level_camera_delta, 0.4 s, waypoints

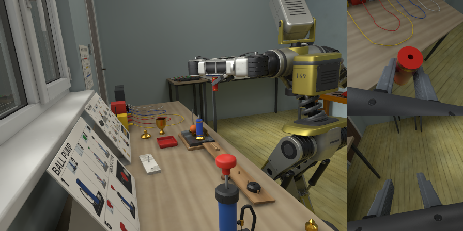R 710 149 1713, -28 53 80, 94 0 33, 40. L 233 219 1533, -65 57 50, 61 0 79, 29. Base. Camera 463, -2 25 97, 100 8 0

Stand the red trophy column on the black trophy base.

R500500499499500501500 L500499499500500500490 B542500500
